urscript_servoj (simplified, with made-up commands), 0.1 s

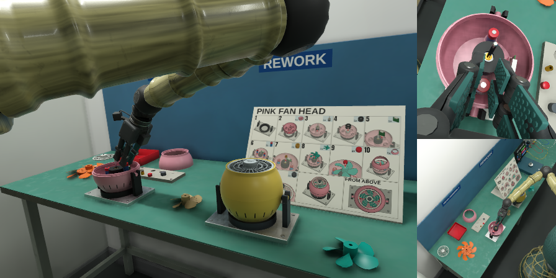R joints 102 33 70 112 109 40 -24, 655 99 136, -3 59 -80, 100 4 -1, 16. Torso joints 626. Base. Camera 84 -605 366, 82 53 -21, 53 -85 -7
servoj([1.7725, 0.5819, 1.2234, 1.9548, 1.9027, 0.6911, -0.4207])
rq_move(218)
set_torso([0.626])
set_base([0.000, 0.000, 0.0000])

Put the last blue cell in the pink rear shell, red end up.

servoj([1.7712, 0.5810, 1.2213, 1.9543, 1.8999, 0.6894, -0.4194])
rq_move(254)
set_base([0.000, 0.000, 0.0001])
